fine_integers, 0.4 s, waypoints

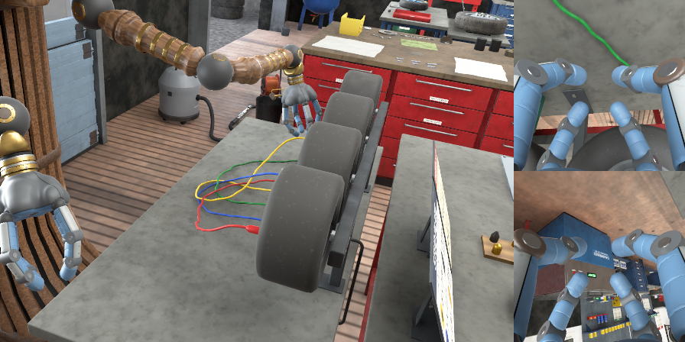R 570 -562 253, 53 -33 -78, 85 16 51, 47, tips 0 -33 179, 33 0 179, 0 33 179, -33 0 179. L 742 593 131, 34 -8 -94, -54 80 -26, 48, tips 0 34 179, 34 0 179, 0 -33 179, -33 0 179. Base. Camera 1064 -1056 829, -25 84 -47, 94 34 10
57049,-56168,25276,16964,18048,1701,4724,0,-3339,17883,3312,-16,17856,-4,3345,17860,-3346,-21,17881,74220,59276,13080,-8734,26803,-2601,4751,0,3364,17875,3354,-3,17872,-20,-3347,17861,-3343,-34,17871,0,0,0

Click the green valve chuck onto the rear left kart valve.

57080,-56153,25286,16956,18046,1698,4685,0,-3331,17884,3325,-15,17864,-1,3309,17860,-3385,-53,17876,77276,55845,6182,-6600,26245,-3445,4817,0,3373,17874,3403,-2,17918,-20,-3358,17857,-3353,-41,17867,15,-1,-2
